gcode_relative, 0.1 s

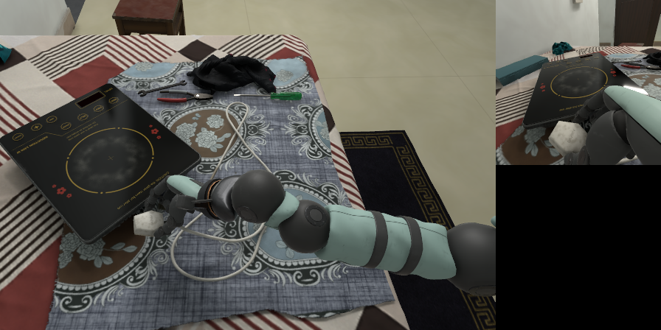R 613 -181 84, 62 25 -74, 29 -95 -8, 21, tips 12 20 124, 22 69 126, 5 44 64, -12 41 57, -27 39 52. Camera 500 118 635, -10 -60 -79, -99 9 6

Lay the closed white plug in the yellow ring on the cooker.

G91 G1 X8.5 Y-14.1 Z13.2 A-0.1 B0.1 C-2.0 S6.7
